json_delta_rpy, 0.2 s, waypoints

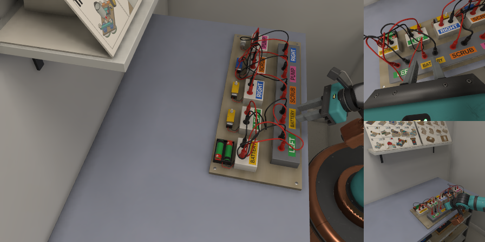R 442 -43 99, 67 -25 -70, -34 -94 1, 33. Camera 797 587 852, -1 -63 -78, -100 1 0

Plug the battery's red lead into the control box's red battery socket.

{"arm": {"position": {"x": -28.6, "y": 10.4, "z": 50.3}, "rotation": {"roll": 2.4, "pitch": 6.1, "yaw": 0.1}, "grip": 0.36}}
